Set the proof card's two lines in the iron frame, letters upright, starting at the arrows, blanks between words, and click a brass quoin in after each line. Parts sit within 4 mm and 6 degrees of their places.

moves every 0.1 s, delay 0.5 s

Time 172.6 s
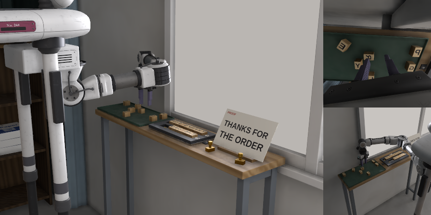C514 R477622761499600499587500450042e493567673

R497500510501492500500
hold
hold
hold
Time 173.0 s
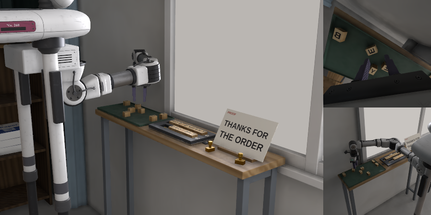C514 R470623778500600499600500490042e483569690

R500500500
R500501500
R500507500
R500513500500501500500
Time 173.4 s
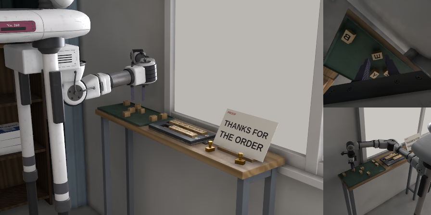C514 R469623780500600500600500497042e482569692

R500515500
R500513500
R500509500
R501505500
hold
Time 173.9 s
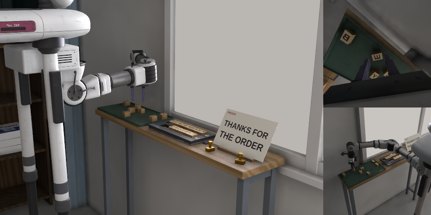C514 R469626781500600500600500496042e482571692

R500501500
R499500500500500500460
R500500500500500500460
R500500500500500500460
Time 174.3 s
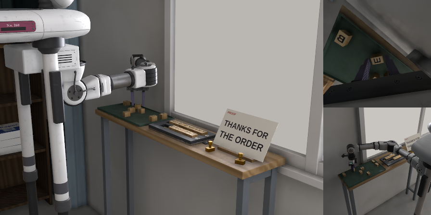C514 R469630781500600500600500496042e482573692

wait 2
R500500500500500500490
R500499500500500500490
R500495500500500500490
R500489500e499490501
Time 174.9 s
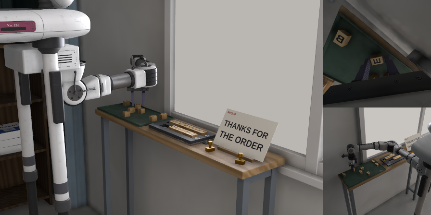C514 R469630781500600500600500496031e482573692

R500482500
R500479500
R500486500
R500495500
hold
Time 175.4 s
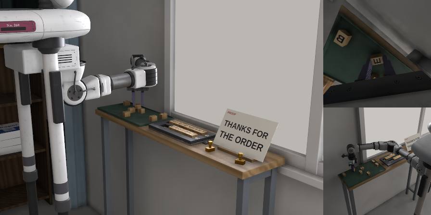C514 R469629781500600500600500496031e482571692

hold
hold
hold
R505497489500498500500
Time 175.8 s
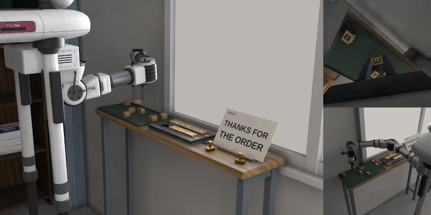C514 R469622781500600500600500496031e482568692

R510494477500495500500
R516493464500492500500e523494467
R519495454499491500500
R521497449499490500500
R521499449500489500500e524502449
R521500449500489500500e520500449
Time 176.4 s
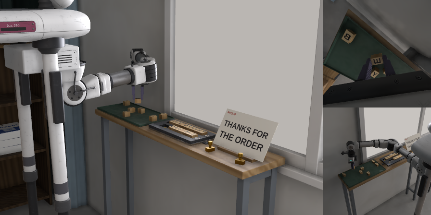C514 R471621776500600500600500500031e485568687

R521500448499490500500e516501450
R521500448499490500500e513503448
R522501449499489501500e509501449
R522500449499489501500e506501448
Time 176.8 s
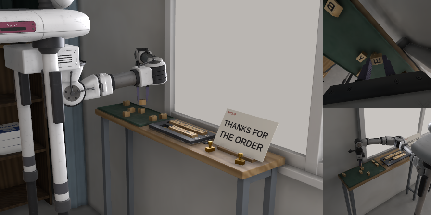C514 R478619758500600500599500512031e496567667

R521500449499490500500e503503448
R521500449500490500500e500504447
R522501449500490500500e496503448
R522501449499490500500
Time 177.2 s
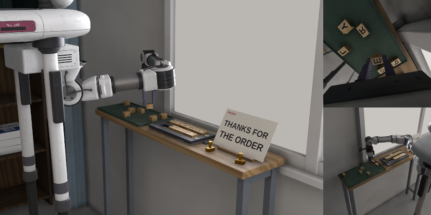C514 R488619733500600500596500530031e502568645

R521502449499490500500
R520502452500490500500
R518505457500491500500e487504459
R513506467499493500500
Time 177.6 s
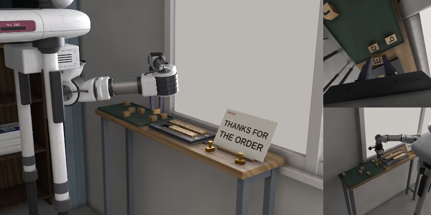C514 R495619714500600501591500542031e502569622

R509506478499496500500
R504504490
R502502497
hold
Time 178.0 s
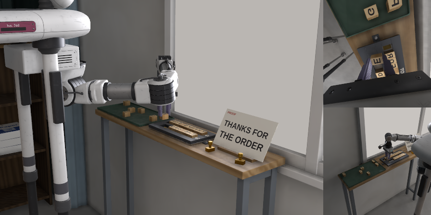C514 R504620693500600501584500555031e497572602

R500500500
R500500500
R501504499500499499500
R501508499
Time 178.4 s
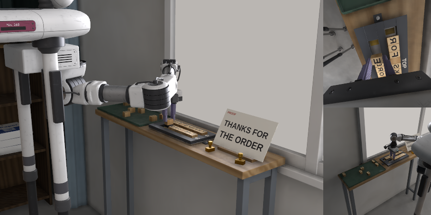C514 R507622685499600500581501559031e495573597

R501510499
R501509499
R501509499
R501509499
R501508499
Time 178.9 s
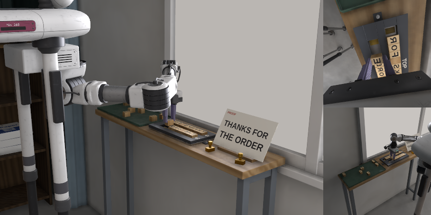C514 R507624685500600500580500560031e494574597

R501505499
hold
R500502500
hold
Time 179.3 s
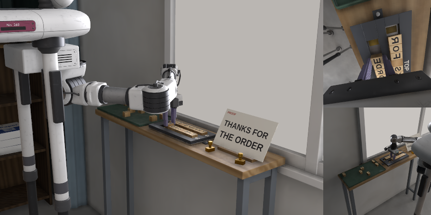C514 R507628684500600500580500560031e494576596

hold
R500502500500500500511
hold
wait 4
R500496499
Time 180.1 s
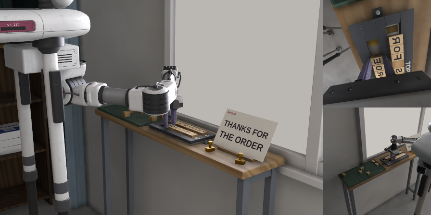C514 R508629684500600500580500560031e494577596

R501490500
R498486505500503500500
R493486514500509500500
R488488526500515500500e509488523
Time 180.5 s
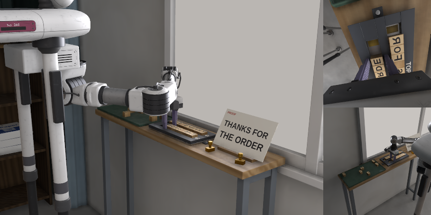C514 R507629684500600500580500560042e494577596

R483492538500522500500e513488535
R480495545500526501500e513490542
R479497547500527501500
R478500546500528500500
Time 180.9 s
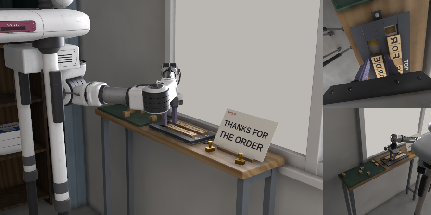C514 R506624687500600500583500555042e495575598

R479499546501528500500
R479501546501528500500
R479500546500528500500e501493549
R479500546500527500500
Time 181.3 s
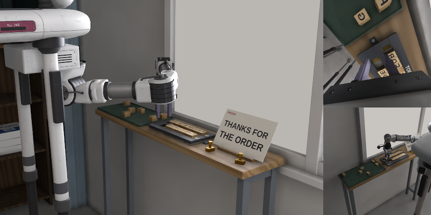C514 R498622707500600499598501518042e500571615

R479500546501527500500
R479501546501528500500
R479500546500528500500e490496547
R479500544500527500500e488495544
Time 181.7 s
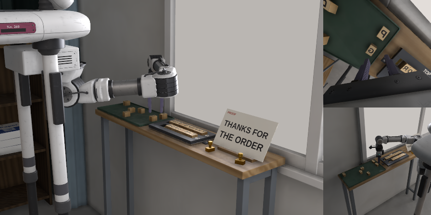C514 R489622727500600499597500477042e502569636

R480501541501525500500e487497540
R484502534501520500500e487499535
R489502525500515500500
R494501515500509500500
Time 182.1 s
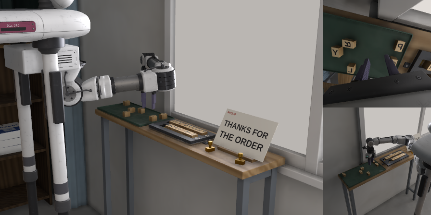C514 R480622746500600499580500440042e500568657

hold
hold
R500500500501500500500
R500500500
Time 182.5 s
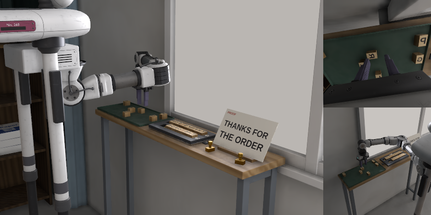C514 R474623759500600499561499421042e494567672

hold
R500504500
R499510500
R499514500
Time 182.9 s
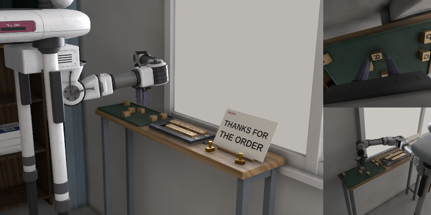C514 R474623760500600500560500420042e494567673

R500514499
R500511500
R500507500
hold
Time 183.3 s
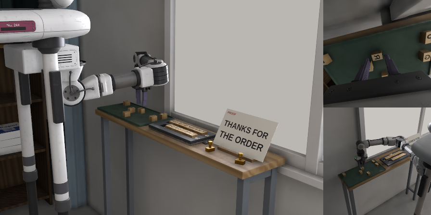C514 R474625760500600500560500420042e494568673

R500501500
R500500500500500500460
R500500500500500500460
R500500500500500500460
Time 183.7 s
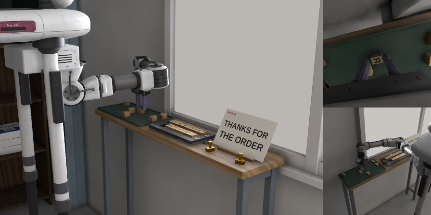C514 R474630760500600500560500420042e494571673

hold
R500500500500500500468
hold
R500499500
R500495500
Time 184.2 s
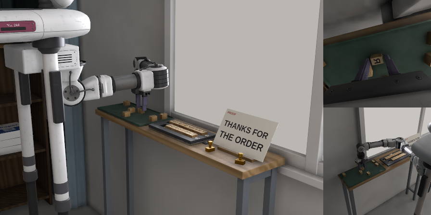C514 R474630760500600500560500420031e494571673

R500489500
R500482500e499488500
R500479500
R500486500
hold
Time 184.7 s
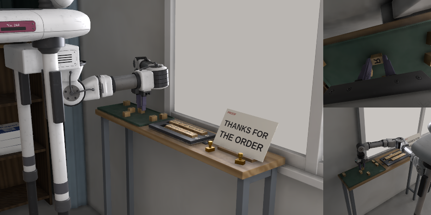C514 R474629760500600500560500420031e494571673

R500500500
hold
R501499498500499500500
R505496490500493500500
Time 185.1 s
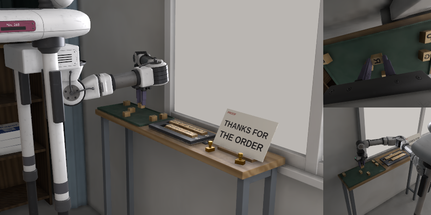C514 R474622760500600500560500420031e494567673

R510494479500486500500
R515494466500478500500e513498466
R519496456500472500500e515499455
R521497451499469500500e514501450
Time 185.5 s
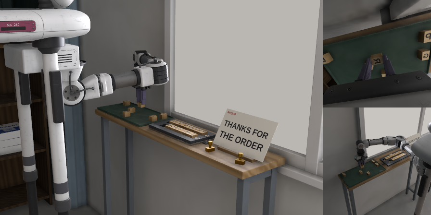C514 R474622760500600500560500420031e494567672

R522499450499469500500e511503449
R522501450499469500500e508504448
R522501451499468500500e505505448
R521500451499468500500e502506449
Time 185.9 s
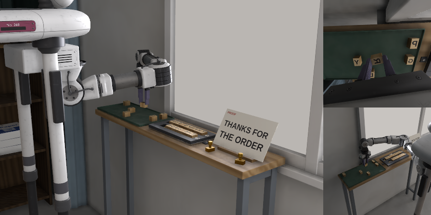C514 R481619744500600501584500446031e499566659

R521500451500468500500e498505450
R522501451500469500500
R522501451499469500500
R520503454499470499500e491508456
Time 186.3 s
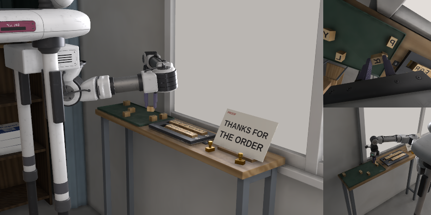C514 R489619725500600500599500484031e502568637

R518506459499473499500e490506461
R514507468500479500500e490505468
R509507479500486500500
R505504490499493500500
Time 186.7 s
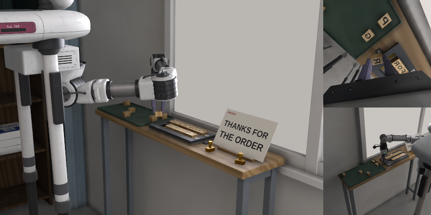C514 R498619704500600500595500530031e500571615

R502500497
hold
hold
R500504500
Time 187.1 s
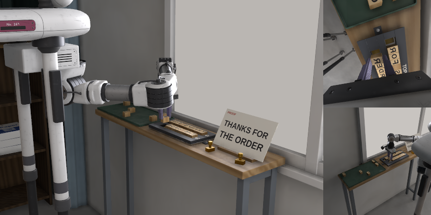C514 R504622690500600500581500559031e496574601

R501508500
R501510500
R501509499
R501509498
R502509498
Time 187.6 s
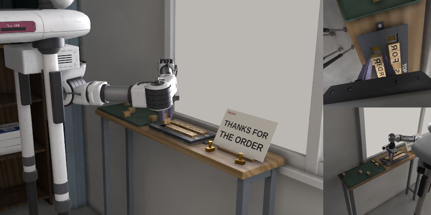C514 R504622689500600499580500560031e496574601

R501508498
R501505499
R500503500
hold
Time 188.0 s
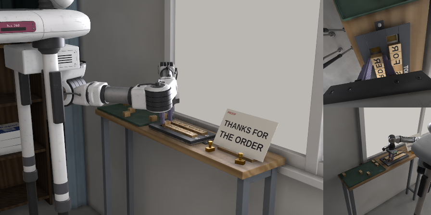C514 R504626689500600499580500560031e496577600

hold
R500502500500500500511
hold
hold
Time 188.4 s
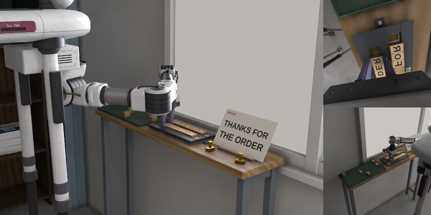C514 R504629688500600500580501560031e496578600

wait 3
R500496500
R500490500
R503486495500500500486
R509485487
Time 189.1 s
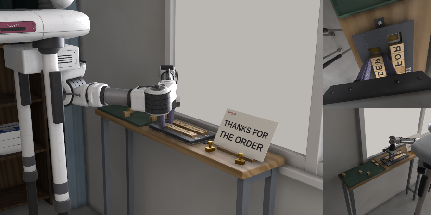C514 R504629688500600500580501560042e496578600

R517487475e491493480
R524490465500501500500e486493472
R528494459e483496468
R529498456500501500500
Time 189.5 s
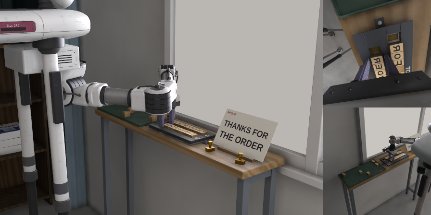C514 R505626688500600500580500560042e496577599

R529499456
R529500457500501500500
R529500457e484498479
R529500456500501499500
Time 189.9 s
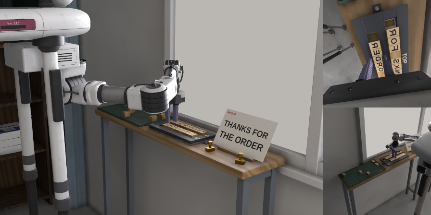C514 R512622676500600500581500559028e490575589

R529499456499502499500
R529499457
R528500458500501500500e491499490
R527501461e492498491
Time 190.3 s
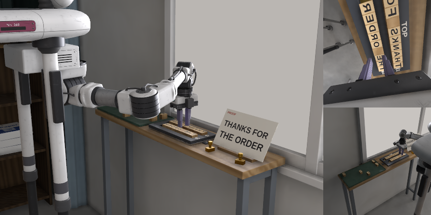C514 R525621658499600500581500558028e483576578

R522500467e494498495
R515500477e497497497
R509499487e499497499
R504499494e499499499
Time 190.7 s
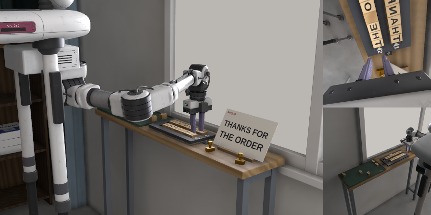C514 R537621639500600500582500557028e478576572

hold
R500500500500501500500
R500500501
hold
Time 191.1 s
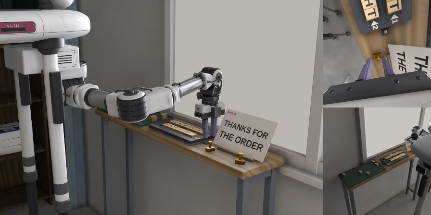C514 R545621627500600500583500556028e476575570

R499504500
R499511500500499500500
R499515500
R499515500
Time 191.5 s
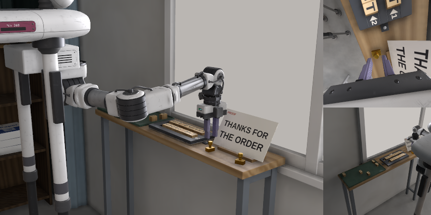C514 R545621626500600500583500556028e476575570

R499513500
R500512500
R500509500
R500506500
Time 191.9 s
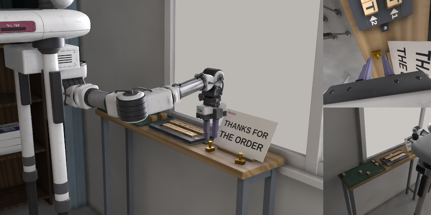C514 R545624626500600500583500556028e476577570

R500503500
hold
hold
R500500500500500500472
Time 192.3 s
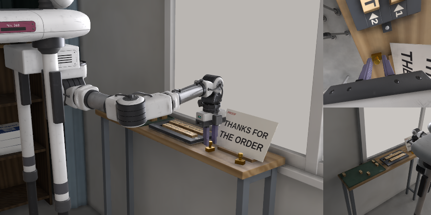C514 R545630626500600500583500556028e475580570

hold
hold
hold
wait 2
R500496500
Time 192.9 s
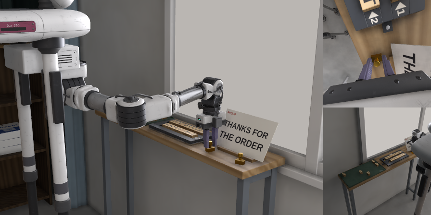C514 R545631626500600500583500556028e475581570

R500490500
R500481500
R500474500e502484501
R500477500e501484501
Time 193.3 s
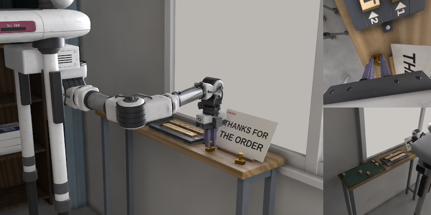C514 R545631626500600500583500556015e475581570

R500488500
hold
hold
hold
